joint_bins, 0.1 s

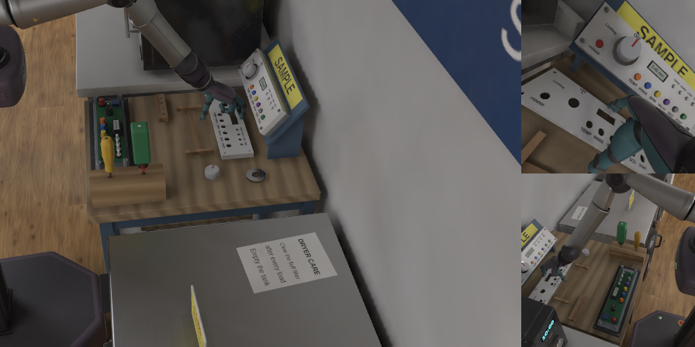R joints 7 77 23 76 60 -22 -70, 684 84 36, 0 0 -100, 100 -7 0, 96, tips 15 -11 123, 24 105 125, 6 105 125, -9 40 66, -21 39 60. Torso joints 885. Base. Camera 297 -1507 1209, 24 72 -65, 96 -27 5

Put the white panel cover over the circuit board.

126 130 126 123 133 130 124 255 128 128 128 128 128 128 128 128 128 128 128 128 128 128 128 128 128 128 128
